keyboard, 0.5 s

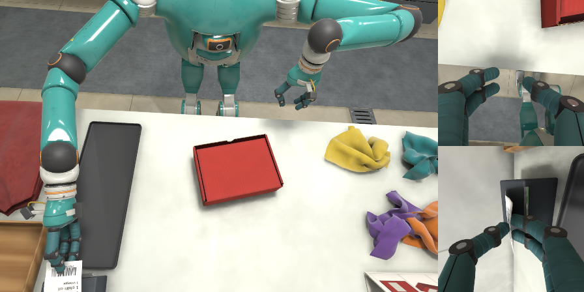R -302 626 2, 6 44 -90, -3 90 44, 0, tips 0 -10 145, 12 5 146, -12 7 146. L 264 604 447, 0 100 -6, -100 0 -2, 30, tips 0 24 145, 12 -23 147, -12 -23 146. Base. Camera 742, 6 90 43, 100 -7 0

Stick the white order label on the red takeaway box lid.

R> d50 r64 w30 i13 q1 j1 thumb 0 4 -2 index 0 -3 -2 middle 0 -3 -2
